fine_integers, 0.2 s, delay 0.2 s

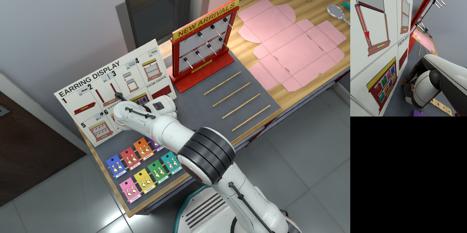R 641 5 14, 0 -6 -100, 0 -100 6, 0, tips 24 49 154, 26 78 155, 9 62 101, -14 57 90, -30 56 81. Base. Camera 259 200 1096, 30 -20 -93, -56 -83 0
64102,459,1426,30782,37,-74,0,2416,4905,15390,2624,7753,15530,944,6152,10077,-1393,5698,9001,-2993,5580,8100,0,0,0

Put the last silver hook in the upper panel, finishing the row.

64096,392,1939,30844,37,-16,0,2720,6996,14392,3020,5991,14549,951,6194,9377,-1384,5797,8354,-2996,5764,7574,7,-7,0
